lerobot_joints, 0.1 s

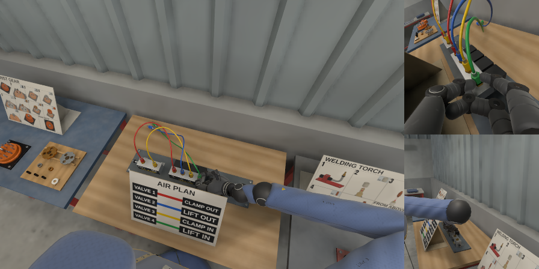R joints 97 51 -125 138 -12 -16 -167, 539 8 82, 20 76 -62, 82 -48 -31, 0, tips 0 -2 170, 15 25 177, -15 -25 119. Torso joints 708. Base. Camera 195 -134 1063, 52 19 -84, 33 -94 -1
{"j1.pos": 97.1, "j2.pos": 51.0, "j3.pos": -125.1, "j4.pos": 137.7, "j5.pos": -11.7, "j6.pos": -16.4, "j7.pos": -167.4, "grip.pos": 0, "thumb_x.pos": 0.0, "thumb_y.pos": -2.5, "thumb_z.pos": 169.7, "index_x.pos": 15.2, "index_y.pos": 25.2, "index_z.pos": 177.1, "middle_x.pos": -15.2, "middle_y.pos": -24.7, "middle_z.pos": 119.4, "t1.pos": 707.8, "forward.pos": 0.0, "left.pos": 0.0, "turn_left.pos": 0.0}

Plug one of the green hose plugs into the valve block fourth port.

{"j1.pos": 97.3, "j2.pos": 50.8, "j3.pos": -125.1, "j4.pos": 137.7, "j5.pos": -12.0, "j6.pos": -16.2, "j7.pos": -166.8, "grip.pos": 0, "thumb_x.pos": 0.0, "thumb_y.pos": 13.9, "thumb_z.pos": 159.0, "index_x.pos": 15.2, "index_y.pos": 3.4, "index_z.pos": 169.8, "middle_x.pos": -15.2, "middle_y.pos": -25.3, "middle_z.pos": 118.7, "t1.pos": 707.9, "forward.pos": 0.0, "left.pos": 0.0, "turn_left.pos": 0.0}
